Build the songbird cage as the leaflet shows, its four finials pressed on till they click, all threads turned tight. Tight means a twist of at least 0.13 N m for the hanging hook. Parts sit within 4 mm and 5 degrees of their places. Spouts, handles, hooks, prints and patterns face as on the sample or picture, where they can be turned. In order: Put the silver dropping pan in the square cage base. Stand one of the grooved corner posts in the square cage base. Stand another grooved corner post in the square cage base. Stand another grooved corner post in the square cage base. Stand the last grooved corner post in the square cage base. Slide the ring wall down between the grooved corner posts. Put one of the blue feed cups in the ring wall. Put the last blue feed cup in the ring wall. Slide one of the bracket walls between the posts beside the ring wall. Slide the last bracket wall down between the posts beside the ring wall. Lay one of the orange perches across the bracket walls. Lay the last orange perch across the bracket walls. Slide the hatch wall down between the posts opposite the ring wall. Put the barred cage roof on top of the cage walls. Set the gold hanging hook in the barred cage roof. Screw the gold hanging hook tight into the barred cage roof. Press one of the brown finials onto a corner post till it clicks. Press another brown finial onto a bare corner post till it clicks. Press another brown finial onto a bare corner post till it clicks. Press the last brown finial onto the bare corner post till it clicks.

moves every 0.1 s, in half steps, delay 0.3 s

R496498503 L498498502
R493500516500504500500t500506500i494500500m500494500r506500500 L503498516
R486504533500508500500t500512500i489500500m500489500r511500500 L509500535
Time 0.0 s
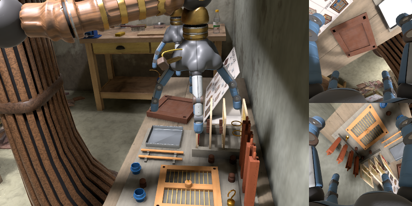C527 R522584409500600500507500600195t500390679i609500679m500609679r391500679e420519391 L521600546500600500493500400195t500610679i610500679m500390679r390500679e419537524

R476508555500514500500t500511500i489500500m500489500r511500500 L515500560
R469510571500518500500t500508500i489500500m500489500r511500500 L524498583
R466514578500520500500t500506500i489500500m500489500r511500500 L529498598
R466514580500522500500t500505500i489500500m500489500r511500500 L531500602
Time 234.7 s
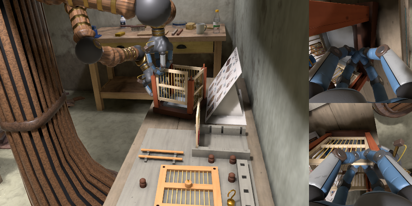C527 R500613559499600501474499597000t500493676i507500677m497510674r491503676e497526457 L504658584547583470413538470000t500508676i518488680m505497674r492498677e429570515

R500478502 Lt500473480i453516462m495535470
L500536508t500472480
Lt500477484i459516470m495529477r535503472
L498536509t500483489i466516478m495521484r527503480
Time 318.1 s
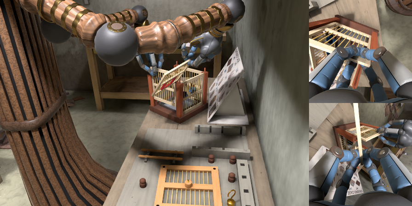C527 R532586511460572556520447582006t500488676i513502677m504513677r490499676e473541415 L493614563518598490405515473000t500507678i507501677m503493677r494492673e408542495

Rt508527480
R497508505500502502500t508527480
R498510502501502504500t508527480
R498512502501502504500t508527480
R500512502501502504500t508527480
R498512502501502504500t508526480
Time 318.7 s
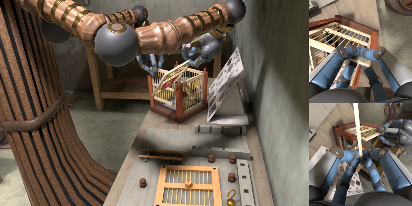C527 R532586511459571557520446582006t500488676i513502677m504513677r490499676e473542415 L493614563518598490405515473000t500507678i507501677m503493677r494492673e408542495

Rt508526480
Rt508526480
Rt508526480
Rt508526480
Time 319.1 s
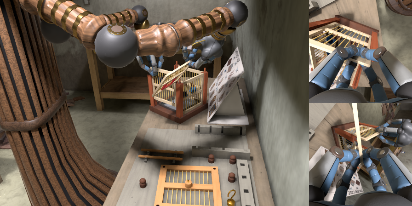C527 R533586511458570559521445581006t500488676i513502677m504513677r490499676e473543416 L493614563518598490405515473000t500507678i507501677m503493677r494492673e408542495

Rt508526481m478458462r531520474 Lt499468473i456499457m503529478
R494510503500502500500t508526481 Lt500470477i461499466m499535470
R492510501502504500500t508526481
R492510500t508526481 Lt500470477
R492510500500504500500t508526481
R492510501502506500500t508526480
R492510501t508526481 Lm502531476r531507471
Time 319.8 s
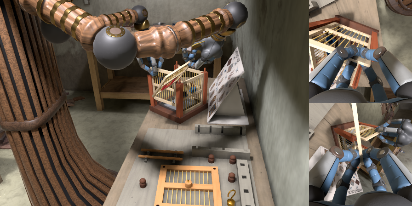C527 R532587510460569560522443579006t500488676i514501677m504513677r490499676e471544415 L493614563518598490405515473000t500507678i507501677m503493677r494492673e408542495

R493508503t508526481 Lm499536470r530508473
Rt508526481 Lr530508474
Rt508526481r530520475 Lm502531476r531507471
Rt508526481 Lm499535470r530508473
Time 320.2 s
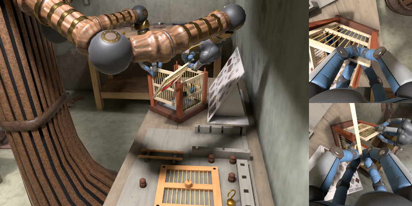C527 R531587509461568562522441578006t500488676i514501677m505513677r490500675e469546413 L493614563518598490405515473000t500507678i507501677m503493677r494492673e408542495

R495508505t508526481
R493508503500504500500t508526481
R490510502502506500500t508526481
R490510502t508526481
R492510501500504502500t508526481
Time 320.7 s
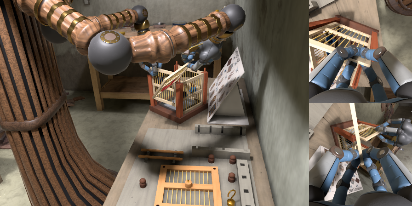C527 R531587509462568563523441577006t500488676i514501677m505513677r490500675e468546412 L493614563518598490405515473000t500508678i507501677m503493676r494492673e408542495

R490510502502506500500t508526481
Rt508526481
Rt508526481 Li461499465r530507474
Rt508526481
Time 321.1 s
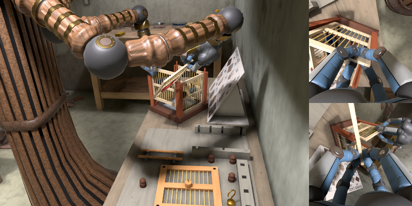C527 R530588508465566566524438575006t500488676i514501677m505513677r491500675e465549411 L493614563518598490405515473000t500508678i507501677m503493676r494493673e408542495

Rt508526481
Rt508526481i459480463r529519476
R496502511494500501500t508526481
R497494517488498500500t508526481
R498490523484498501500t508526481e528466509
R499486525484498501500t508527480
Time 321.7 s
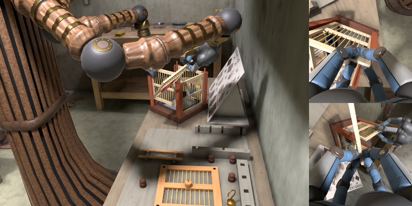C527 R530588508465567566524439575006t500488676i514501677m505513677r490500675e465549411 L493614563518598490405515473000t500508678i507501676m503493676r494492673e409542495

R499486525486496499500t508527480m477459462
R499484525486496499500t508527480r530520475
R499484525484496499500t508526480
R498484523484494499500t508526480
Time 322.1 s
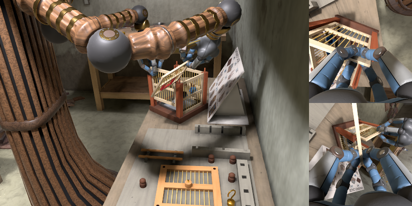C527 R531585511464573558522446581006t500487676i514501677m504513677r490499676e471542413 L493614563518598490405515473000t500508678i507501677m503493676r494492673e408542495

R498484523486494499500t508527480
R498482523487496498500t508527480 Lt499467474i457499458m503529479
R498484523487496498500t508527480 Lt500469476i461499465m498535470
R498486523486496501500t508527480 Li461499466m502531477r531507472
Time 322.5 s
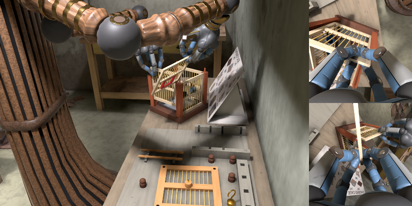C527 R531583515462580548518456588006t500487676i513501677m504513677r490499676e478535417 L493614563518598490405515473000t500508678i507501676m503493676r494492673e408542495

R498488523486496501500t508527480e530464529 Lm499535470r530508474
R498488523486494499500t508527480 Lt499468475i458499460m504528480r531507473
R497488525487494498500t508527480 Lt499467474i457499458m503529479r530508474
R497490525487496498500t508527480 Lt500470476i461499466m498535470
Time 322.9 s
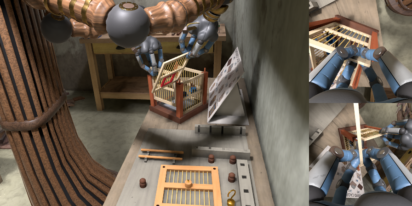C527 R531580519462584538515465593006t500487676i513501677m504513677r490499676e483528422 L493614563518598490405515473000t500507678i507501676m503493677r494492673e408542495

R496492523486496499500t508527480 Lm502531477r531507472
R496492523486494501500t508527480 Lm499535470r530508474
R497492519490496500500t508527480
R498496511t508527480
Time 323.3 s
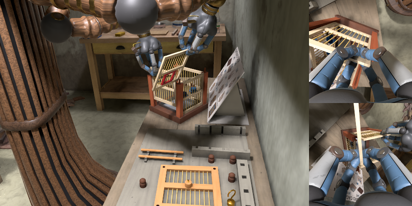C527 R531578523462588528511475596006t500487676i513501677m504513677r490499676e488522428 L493614563518598490405515473000t500508678i507501676m503493677r494492673e408542495

Rt508527480 Lm502530477r531507472
Rt508527480 Lm498535471r530507474
Rt508527480
Rt508527480
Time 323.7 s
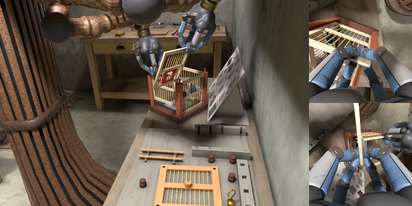C527 R531577526462590521509481598006t500487676i513501677m504513677r490499676e491520432 L493614563518598490405515473000t500508678i507501676m503493676r494493673e408542495

Rt508527480 Lm502530477r531507472
R494500503500504500500t508527480 Lm498535470r530508473
R492500501498506500500t508527481 Lt499468474i457499458m503529479r530508474
R492500500498508500500t508527481 Lt499468474
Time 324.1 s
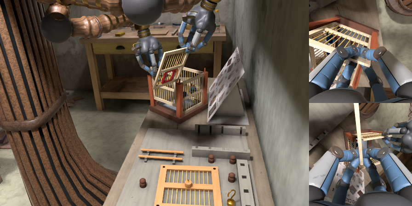C527 R531577526462590521509481598006t500487676i513501677m504513677r490499676e491520432 L493614563518598490405515473000t500507678i507501676m503493676r494492673e408542495

R492500501500508500500t508527480 Lt500470477i461499466m499535470
Rt508527480m478459463
Rt508527480 Lt499468475i458499460m504528480r531507473
Rt508527480 Lt500470477i461499466m498535471r530508474
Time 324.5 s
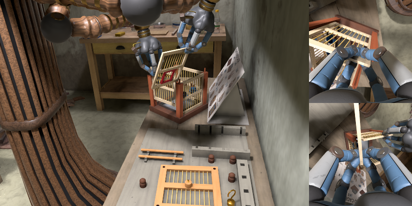C527 R530578526464590523514481597006t500487677i513501677m504513677r490499676e489520430 L493614563518598490405515473000t500507678i507501676m503493676r494492673e408542495

Rt508527480 Lm498535470
R496500503500500500500t508527480
Rt508527480
R496502503t508527480
Rt508527480
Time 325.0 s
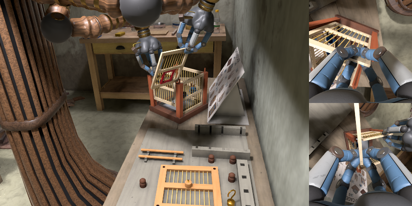C527 R530578526464591522514482597006t500487677i513501677m504513677r490499676e489520430 L493614563518598490405515473000t500508678i507501677m503493676r494493673e408542495

R497504505t508527480 Lm502530477r531507472
Rt508527480 Lm498535470r530507473
R496502503t508527480 Lr530507474
R496502503t508527480
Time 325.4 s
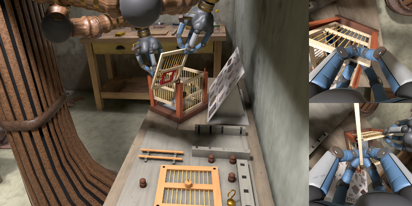C527 R530579526464591522514482597006t500487677i513501677m504513677r490499676e489521430 L493614563518598490405515473000t500508678i507501676m503493676r494492673e408542495

R496504503t508527480
Rt508527480
R498502502t508527480
R498504502t508527480 Lm502530477r531507472
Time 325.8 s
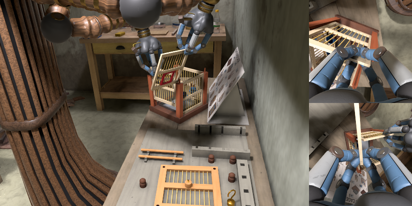C527 R530579526464591522514482597006t500487677i513501677m504513677r490499676e489521430 L493614563518598490405515473000t500508678i507501676m503493676r494493673e408542495

R497504505t508527480 Lm498535470r530507473
R498498502t508527480 L498500502500500500500t499467474i457499458m503529479r530508474
R496498503t508527480 Lt500470477i461499466m498535471
R496498503t508527480 Lt499468474i457499458m503529479
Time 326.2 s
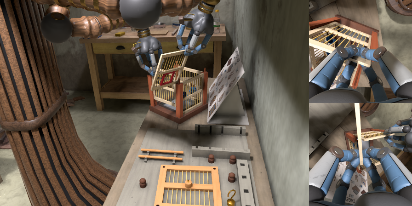C527 R530580526464591522514482597006t500487677i513501677m504513677r490499676e489522430 L493614563518598490405515473000t500508678i507501676m503493676r494492673e408542495

Rt508527480 Lt500470477i461499466m498535471
Rt508527480 Lm502530477r531507472
Rt508527480 Lt499468474i457499458m503529479r530508474
Rt508527480 Lt500470477i461499466m498535471
R500500500503500504500t508527480 Lm502530477r531507472
R503504495505500505500t508527480 Lt499468474i457499458m503529479r530508474
R507506493507500507500t508527480 Lt500470477i461499466m498535470
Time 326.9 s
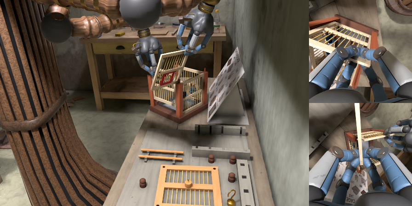C527 R530579526464591522514482597006t500487677i513501677m504513677r490499676e489522430 L493614563518598490405515473000t500507678i507501676m504493677r494492673e408542495

R507506493507500507500t508527480
R504504497505500505500t508527480
Rt508527480
Rt508527480
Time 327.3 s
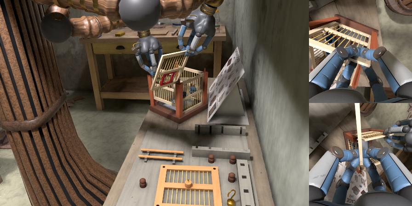C527 R531581524461588526515478596006t500487677i513501677m503513677r490499676e488524429 L493614563518598490405515473000t500508678i507501676m503493676r494493673e408542495

Rt508527480
Rt508527480
R498500502t508527480r531521474
R500502500502500502500t508527480 Lm502530477r531507472
R500502500503500504500t508527480 Lm498535471r530507474
